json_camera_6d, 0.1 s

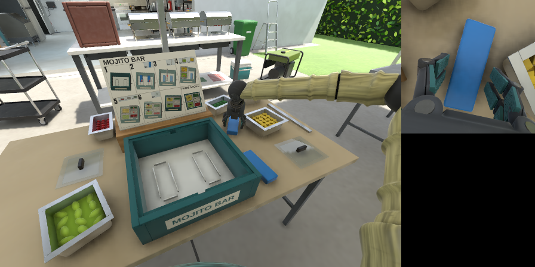R 178 -58 892, 8 54 84, 97 14 -19, 78. Base. Head -8 39. Camera 537, 0 -78 -63
{"arm": {"position": [0.178, -0.058, 0.892], "rotation": [0.221, -0.832, 0.509, 0.972, 0.144, -0.186], "gripper": 0.078}, "base": [0.000, 0.000, 0.000], "head": [-0.139, 0.681]}

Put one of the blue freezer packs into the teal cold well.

{"arm": {"position": [0.179, -0.057, 0.892], "rotation": [0.221, -0.832, 0.508, 0.972, 0.144, -0.186], "gripper": 0.038}, "base": [0.000, 0.000, 0.000], "head": [-0.137, 0.681]}
